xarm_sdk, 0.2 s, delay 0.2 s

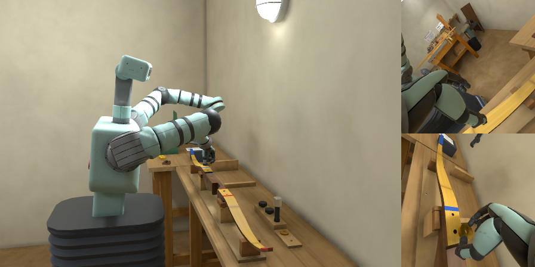R 418 242 137, 0 -2 -100, 71 70 -2, 14, tips 14 21 91, 15 57 92, 5 38 54. L 410 476 218, 1 0 -100, 100 -1 1, 58, tips 13 -4 105, 17 -74 105, 3 -75 106. Base. Camera 82 -1309 583, 18 97 -18, 98 -19 -1
right.set_servo_cartesian([417.8, 242.0, 137.4, -179.0, 0.7, 134.5])
right.set_gripper_position(145)
right.move_thumb(13.8, 20.9, 90.6)
right.move_index(14.6, 56.8, 91.6)
right.move_middle(5.3, 37.6, 54.1)
left.set_servo_cartesian([409.5, 476.3, 217.7, 179.4, -0.2, 89.2])
left.set_gripper_position(614)
left.move_thumb(13.0, -3.7, 104.6)
left.move_index(17.2, -74.1, 105.2)
left.move_middle(3.0, -74.9, 105.7)
base.move(0.0, 0.0, 0.0)

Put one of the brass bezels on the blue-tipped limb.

right.set_servo_cartesian([418.8, 250.6, 135.7, -179.8, 0.1, 134.8])
right.set_gripper_position(0)
right.move_thumb(13.6, 23.8, 89.4)
right.move_index(15.3, 52.0, 90.0)
right.move_middle(5.3, 37.6, 54.0)
left.set_servo_cartesian([409.6, 475.3, 218.1, 179.4, -0.3, 89.2])
left.set_gripper_position(616)
left.move_index(17.2, -73.8, 105.1)
left.move_middle(3.0, -75.0, 105.7)
